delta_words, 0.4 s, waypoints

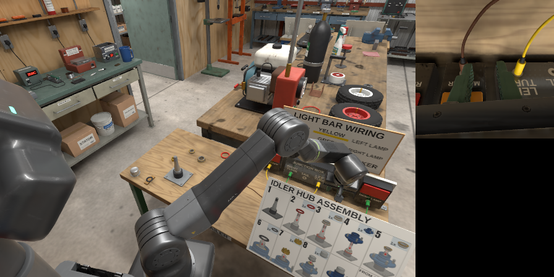R 510 770 615, 17 92 34, -90 0 44, 30. Base. Camera 852, -2 61 79, 100 4 0

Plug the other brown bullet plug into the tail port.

R left 139 up 13 away 48 ccw 25 B500500500
